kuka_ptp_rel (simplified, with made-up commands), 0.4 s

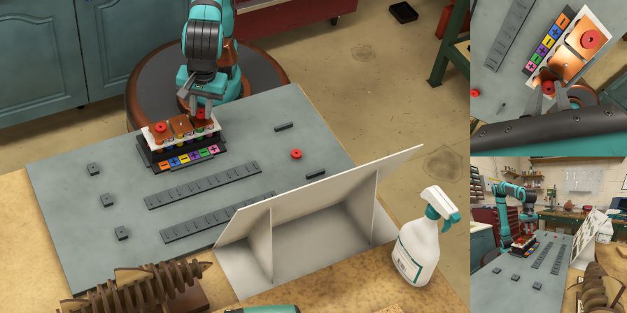R joints 19 -3 102 0 81 -169, 595 -180 117, 0 -1 -100, -49 -87 0, 24. Base. Camera 1774 -478 1411, -61 20 -77, 26 96 5

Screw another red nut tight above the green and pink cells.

PTP_REL {A1 -0.06, A2 0.09, A3 0.12, A4 -0.08, A5 -0.02, A6 28.03}
GRIP(0.0)
